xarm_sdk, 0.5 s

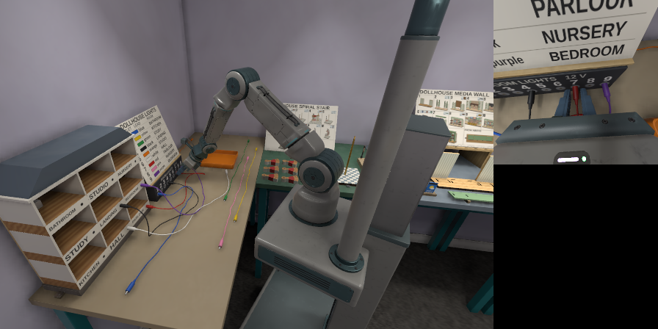R 719 -16 839, 65 24 -72, 35 -94 0, 19. Base. Camera -57 652 1426, 44 -75 -49, -86 -52 2
arm.set_servo_cartesian([718.9, -16.4, 839.2, 179.8, -43.7, 20.8])
arm.set_gripper_position(144)
base.move(0.0, 0.0, 0.0)

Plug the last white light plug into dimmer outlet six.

arm.set_servo_cartesian([699.3, -24.2, 852.4, 179.8, -43.7, 19.8])
base.move(0.1, 0.0, 0.0)
